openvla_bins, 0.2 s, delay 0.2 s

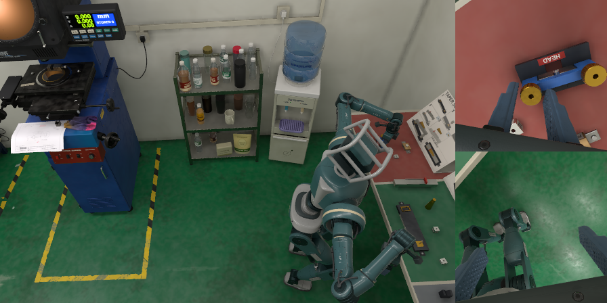R 675 463 1462, 3 63 78, -45 70 -55, 110. L 951 -47 2079, 3 63 77, 65 -60 46, 31. Base. Camera 1654, -3 -64 -77

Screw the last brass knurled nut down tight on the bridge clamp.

128 128 128 128 128 128 255 128 128 128 131 181 193 34 128 128 128
